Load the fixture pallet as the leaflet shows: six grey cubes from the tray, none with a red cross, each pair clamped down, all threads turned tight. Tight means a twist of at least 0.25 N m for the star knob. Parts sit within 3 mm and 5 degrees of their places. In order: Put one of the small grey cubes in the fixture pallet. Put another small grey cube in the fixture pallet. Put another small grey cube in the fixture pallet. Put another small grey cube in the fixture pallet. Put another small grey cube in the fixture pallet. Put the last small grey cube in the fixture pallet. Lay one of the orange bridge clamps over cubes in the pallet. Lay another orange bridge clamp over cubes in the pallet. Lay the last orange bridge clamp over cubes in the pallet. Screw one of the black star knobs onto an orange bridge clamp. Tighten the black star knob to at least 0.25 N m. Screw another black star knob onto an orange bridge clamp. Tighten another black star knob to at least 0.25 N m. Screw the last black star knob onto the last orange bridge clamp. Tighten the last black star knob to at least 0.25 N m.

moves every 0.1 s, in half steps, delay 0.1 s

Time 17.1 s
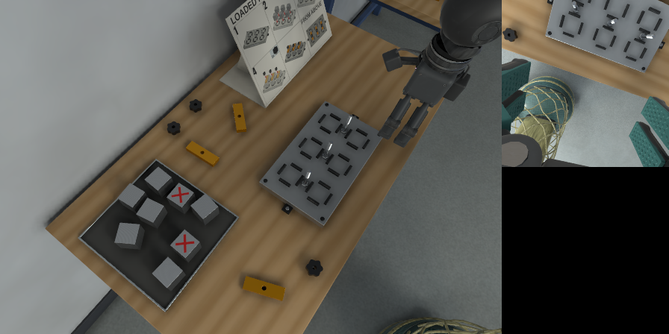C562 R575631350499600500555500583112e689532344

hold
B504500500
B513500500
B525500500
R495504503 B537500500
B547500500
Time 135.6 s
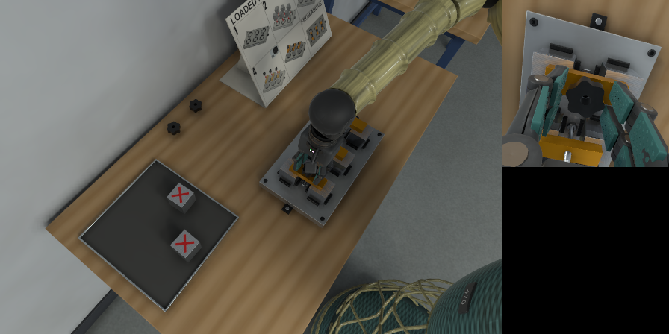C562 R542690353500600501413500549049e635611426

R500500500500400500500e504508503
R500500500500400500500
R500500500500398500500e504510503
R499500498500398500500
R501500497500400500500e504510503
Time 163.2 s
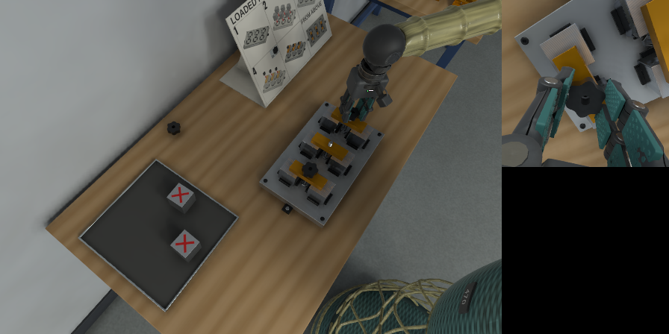C562 R575689397500600500400500506036e692624426

R499500498500602500500
R499500498500600500500e500506500
R499500498500600500500
R499500498500600500500
R499500498500602500500
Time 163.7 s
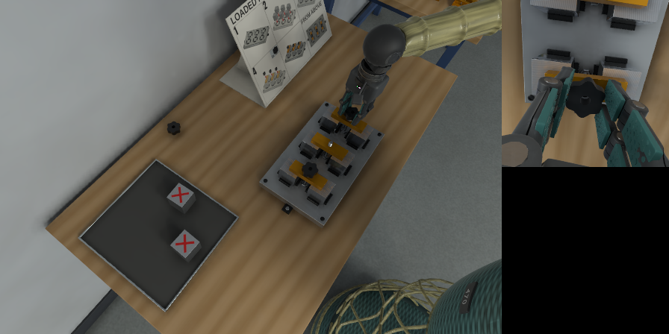C562 R575689397500600500447500585036e692624426

R499500498500602500500
R499500498500600500500e500502500
R499500498500600500500
R499500498500600500500
R499500498500602500500e496504500
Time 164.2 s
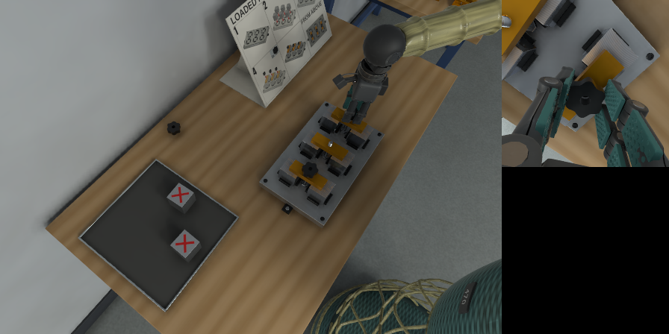C562 R575689397500600500538500592036e692624425

R499500498500602500500
R499500498500600500500
R499500498500600500500
R499500498500600500500e500502500
R499500498500600500500
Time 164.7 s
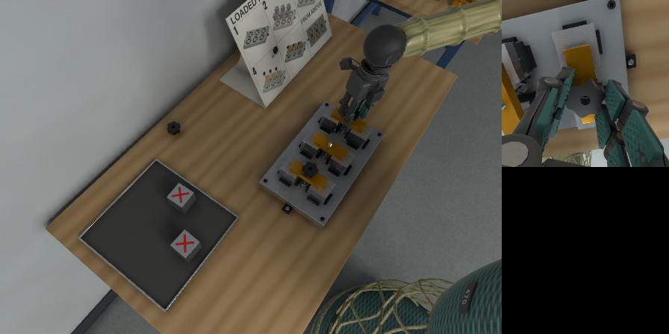C562 R575689397500600500597500523036e692624425

R499500498500600500500
R499500498500602500500e496502500
R499500498500602500500
R499500498500588500500
R499500498500550500500
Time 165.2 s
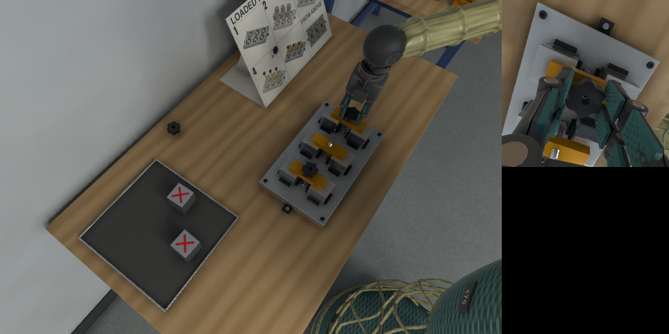C562 R575689397500600500576500435036e692624426

hold
R499500498500502500500
hold
R499500498500500500513
hold
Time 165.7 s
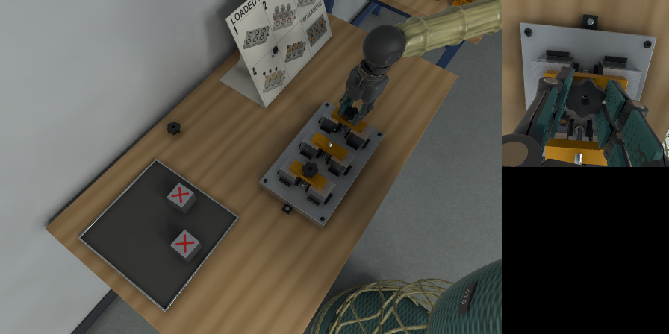C562 R575689397500600500566500425037e692624426

R499500498500486500500
R499500498500448500500
R500500500500414500500e500506500
R500498500500402500500
R500500500500400500500
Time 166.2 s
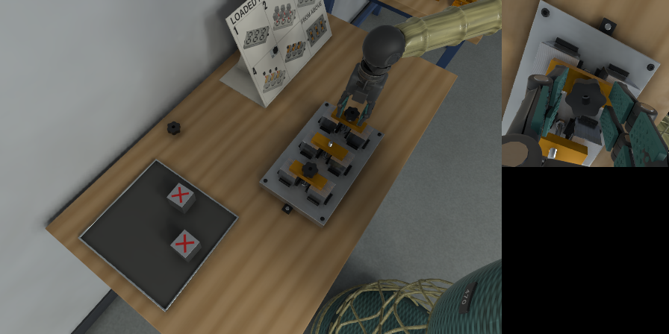C562 R575689397500600500595500470049e692624426

R499500498500398500500
R499500498500400500500e500504500
R499498498500400500500
R500498500500400500500
R499498498500400500500
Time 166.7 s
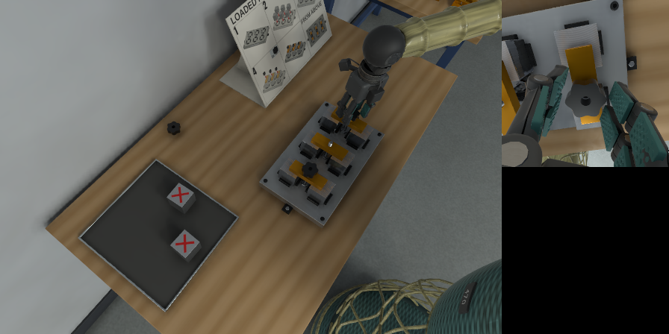C562 R575689397499600500580500560049e692624425

R499500498500400500500e503504501
R499500498500400500500
R500500500500400500500
R500498500500398500500
R499498498500398500500e496504500
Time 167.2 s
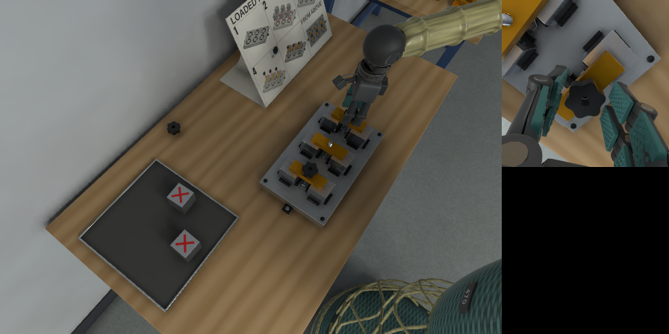C562 R575689397500600499498501600049e692624425

R499500498500400500500
R500500500500400500500
R500498500500400500500
R499498498500400500500e498506501
R499500498500400500500
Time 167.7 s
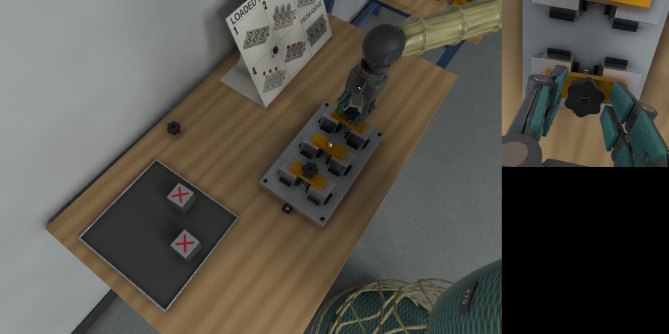C562 R575689397500600499417501556049e692624426

R500502500500400500500
R500500500500400500500
R501498497500400500500
R499498498500400500500e503506501
R499500498500398500500
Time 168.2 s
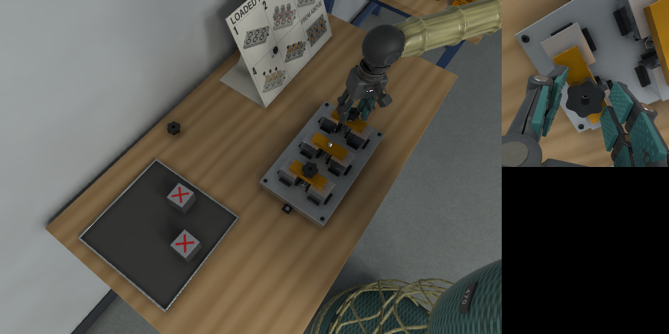C562 R575689397500600500406500466049e691624426

R500500500500400500500
R500498500500402500500
R499498498500414500500
R499498498500432500476e503508501
R499500498500460500500
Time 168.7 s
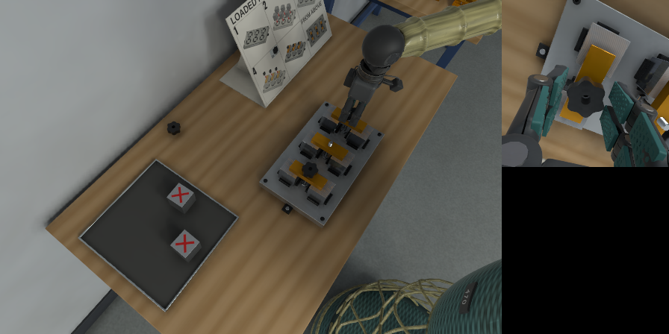C562 R575689397500600500462501408047e691625426

hold
R500500500500518500500
R500500500500546500500
R500500500500572500500
R500500500500590500500
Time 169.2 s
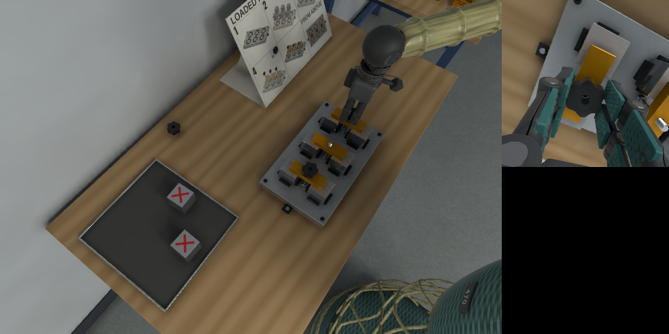C562 R575689397500600500440500420036e691625426

R500500500500600500500
R499500498500602500500e500502500
R499500498500600500500
R499500498500600500500
R499500498500600500500e500502500
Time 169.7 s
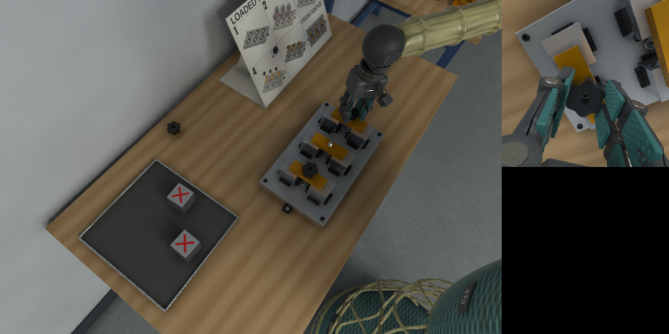C562 R575689397500600500400500501036e692624426

R499500498500602500500
R499500498500600500500
R499500498502600499500
R499500498502602499500e498504501
R499500498500602500500
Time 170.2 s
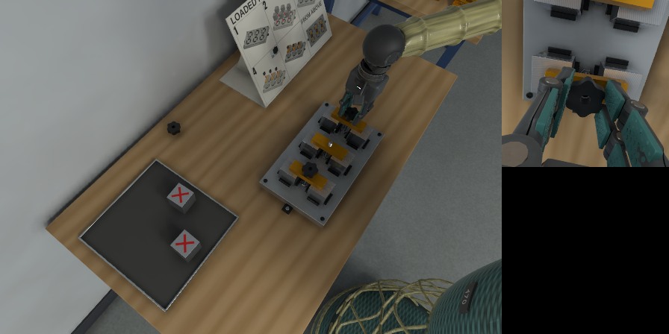C562 R575689397500600500443500582035e692624426

R499500498500600500500
R499500498500600500500
R497500499500600500500e503504501
R497500499500602500500
R497500499500602500500
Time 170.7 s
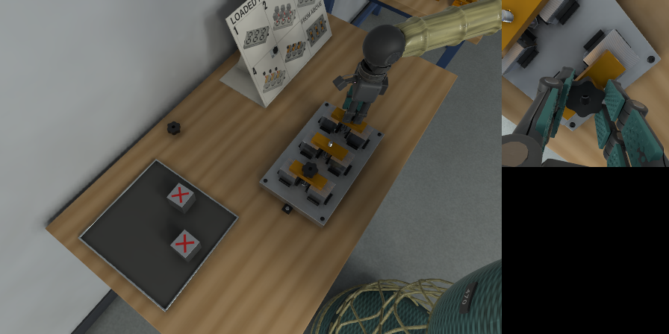C562 R575689397500600499533501594035e692624426

R497500499502600499500
R497500499502600499500e501506502
R497500499500602500500
R497500499501600502500
R497500499503600501500
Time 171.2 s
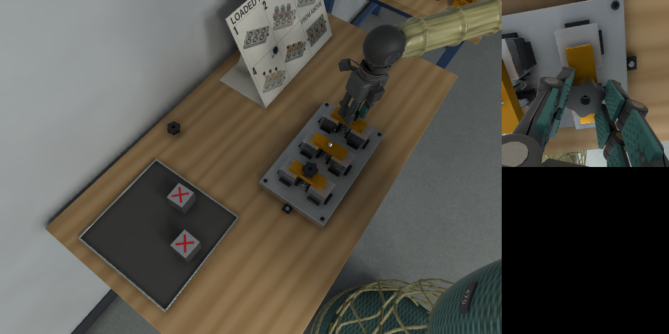C562 R575689397500600500596500528035e692624426

R497500499500600500500
R497500499500602500500e503502501
R499500498500600500500
R499500498500600500500
R499500498502582499500
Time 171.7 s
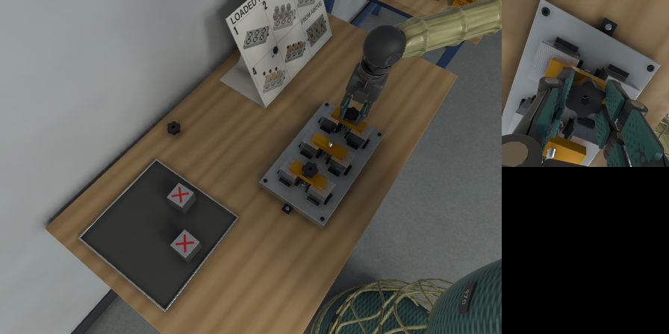C562 R575689397500600500579500438035e692624426

R499500498500542500500
R499500498500512500500
hold
hold
R499500498500498500514
R499500498500490500500
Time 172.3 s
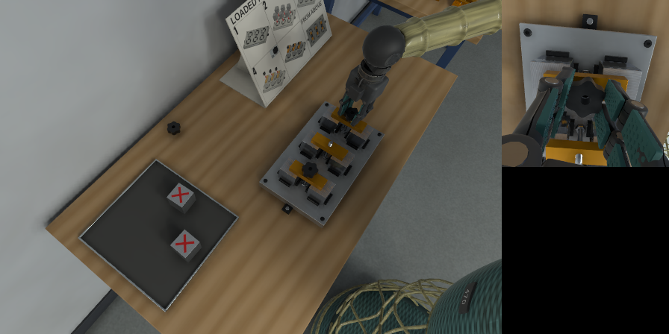C562 R575689397500600500566500425035e692623426

R499500498500456500500e503508501
R500500500500420500500
R500500500500402500500
R499498498500400500500
R499498498500400500500e500504500
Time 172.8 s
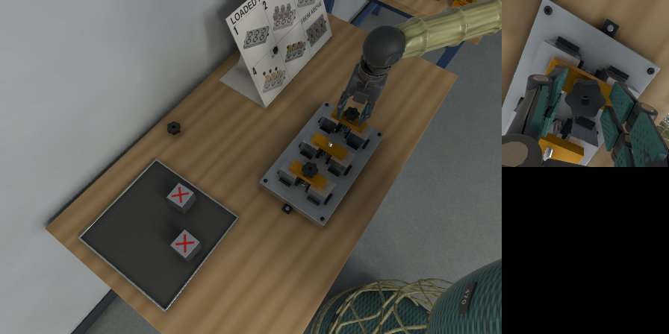C562 R575690397500600500597500475049e692624426

R500498500500400500500
R500500500500400500500
R499500498500400500500
R499500498500400500500e496504500
R499498498500400500500
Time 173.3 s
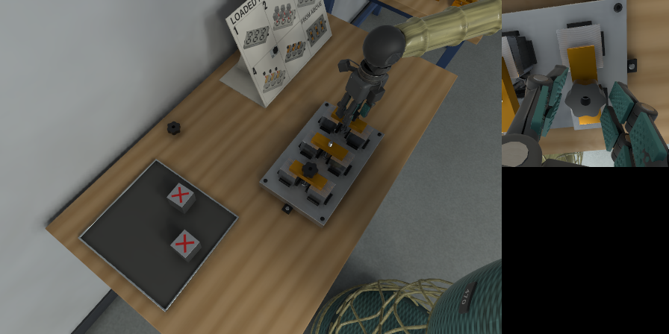C562 R575690397500600500577501564049e692624426

R500500500500400500500
R500500500500398500500
R499498498500400500500e500502500
R499498498500400500500
R500500500500400500500
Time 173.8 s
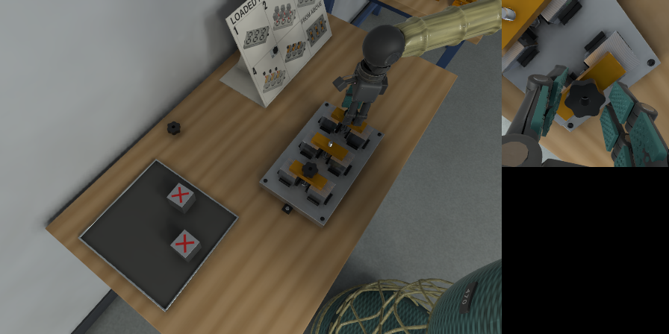C562 R575689397500600499493501600049e692624426

R500500500500400500500e503504501
R499500498500398500500
R499500498500400500500
R499498498500400500500
R500498500500398500500e503504501
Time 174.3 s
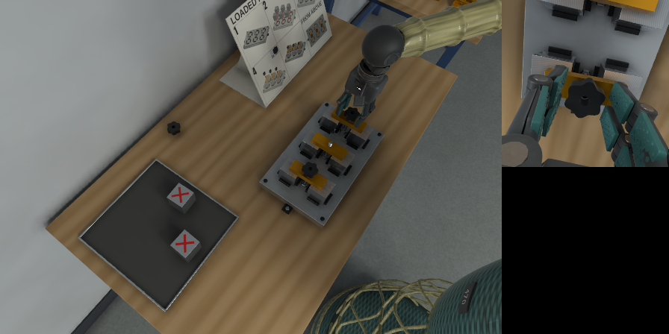C562 R575690397500600499415501552049e691624426

R500498500500400500500
R500500500500400500500
R499500498500400500500
R499500498500400500500e503506501
R499498498500400500500
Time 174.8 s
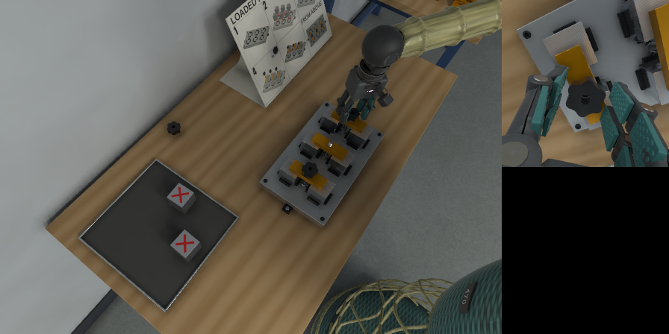C562 R575689397501600500408501461049e691625426

R500500500500402500500
R499500498500412500500
R501500497500428500475
R499498498500454500500
R500498500
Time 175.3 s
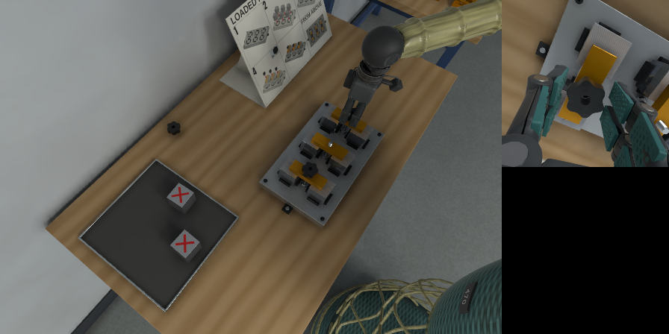C562 R575690397500600500463501407037e691624426

R500498500500512500500
R500498500500540500500e500508500
R500498500500566500500
R500498500500586500500
R499498498500598500500
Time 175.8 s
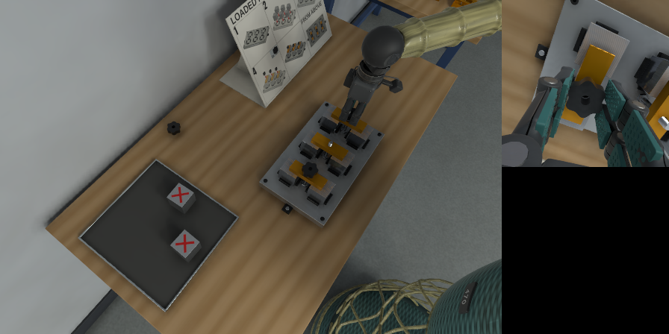C562 R575690397500600500436500423037e691625426

R499498498500602500500
R499498498500602500500e500502500
R499498498500600500500
R499498498500600500500
R499498498500600500500e500504500
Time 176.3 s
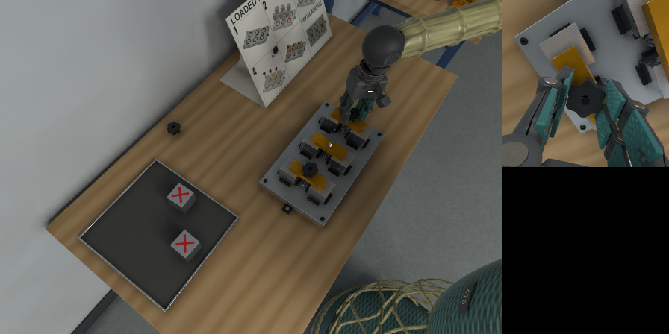C562 R575690397500600499400500507037e692624426

R499498498502600499500
R499498498502600499500
R499498498500600500500
R499498498500602500500
R497498499502602499500e501504502
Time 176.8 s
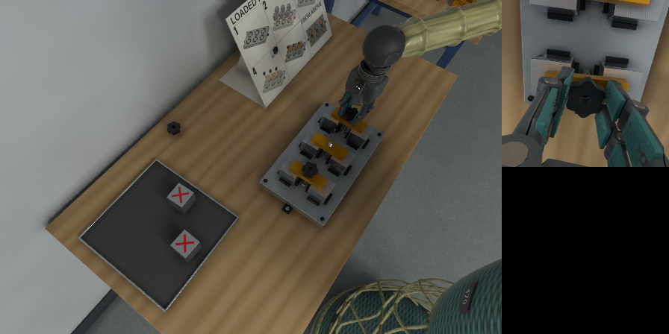C562 R575690397500600499447501585037e692624426

R497498499502600499500
R497498499502600499500
R497498499502600499500
R497498499502602499500e498500501
R497498499502602499500
